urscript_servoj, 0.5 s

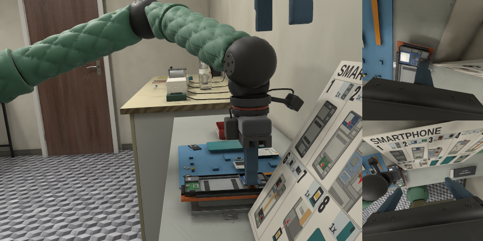R joints 126 48 -105 94 -66 100 -135, 772 -299 1176, 0 0 -100, 0 -100 0, 110. L joints 111 12 -112 90 111 -74 68, 779 -127 910, 0 0 -100, -5 -100 0, 0. Torso joints 516. Camera 643 -675 1147, 2 98 -22, 100 -4 -6
servoj([2.2053, 0.8320, -1.8413, 1.6422, -1.1462, 1.7461, -2.3513]) # right
rq_move(0) # right
servoj([1.9438, 0.2094, -1.9475, 1.5636, 1.9446, -1.2939, 1.1831]) # left
rq_move(255) # left
set_torso([0.516])

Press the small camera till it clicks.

servoj([2.2028, 0.8312, -1.8422, 1.6405, -1.1472, 1.7446, -2.3528]) # right
servoj([1.9319, 0.2078, -1.9626, 1.5625, 1.9362, -1.2763, 1.1808]) # left
set_torso([0.517])
